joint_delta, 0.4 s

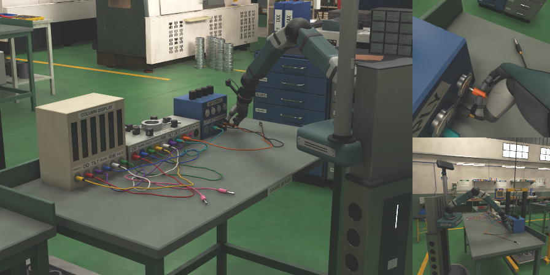R joints -3 51 85 22 83, 718 65 31, 21 61 -77, 35 -78 -52, 8, tips 17 30 106, 18 60 108, 7 45 62. Torso joints 665. Base. Camera -1463 1603 767, 80 -52 -28, -55 -84 0

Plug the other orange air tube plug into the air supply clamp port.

R503479546476497500t500501500i499504500m500498508 B500500500
